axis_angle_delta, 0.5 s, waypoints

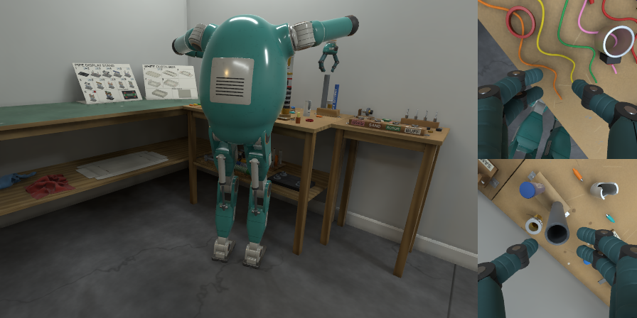R 564 -353 1060, -1 0 -100, -49 87 0, 43, tips 0 -31 145, 12 30 147, -12 30 147. L 399 231 874, 1 0 -100, 57 -82 0, 32, tips 0 25 145, 12 -24 147, -12 -24 147. Base. Camera -1320 -392 1074, 90 28 -32, 31 -95 3

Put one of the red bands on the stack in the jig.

right position: 0.1 -0.1 0.0; gripper: 4.3; thumb: 0.0 -0.1 0.0; index: 0.0 0.0 0.0; middle: 0.0 0.0 0.0
left position: 0.9 3.9 -1.8; gripper: 5.2; thumb: 0.0 1.0 0.0; index: 0.0 -1.0 0.0; middle: 0.0 -1.0 0.0
base: 0.0 0.0 0.0
